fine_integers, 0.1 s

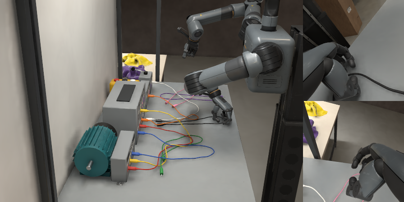R 409 -473 202, 36 5 -93, -29 -94 -17, 10, tips 17 28 107, 26 65 109, 6 44 75, -13 40 66. L 206 -49 1, 4 13 -99, 86 -51 -4, 9, tips 17 -28 107, 26 -65 109, 6 -43 75, -13 -40 66. Base. Camera 388 1640 847, 9 -91 -40, -99 -11 1
40874,-47306,20180,-29398,4904,-5348,964,1730,2807,10746,2560,6487,10868,560,4355,7505,-1314,4049,6626,20636,-4852,126,-26474,-14970,-1481,921,1675,-2849,10723,2561,-6496,10856,560,-4345,7499,-1313,-4047,6624,0,0,0

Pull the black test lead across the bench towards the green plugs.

40875,-47332,20160,-29397,4904,-5346,983,1768,2777,10751,2531,6485,10870,560,4363,7439,-1327,4037,6596,20652,-4819,-291,-26486,-14959,-1533,946,1684,-2854,10724,2541,-6416,10829,560,-4354,7436,-1322,-4046,6635,3,0,-5
